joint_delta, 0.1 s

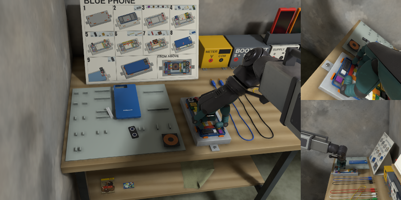R joints 74 75 108 36 -88 -103, 292 -464 28, -3 11 -99, 91 42 2, 16, tips 17 23 104, 17 72 106, 7 35 85, -9 31 77, -18 32 69. Torso joints 680. Base. Camera 356 107 588, 15 -74 -65, -97 -25 6

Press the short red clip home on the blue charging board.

R500500500500500500501t500501500i499500500m500500501r500500500l500501502 B500500500
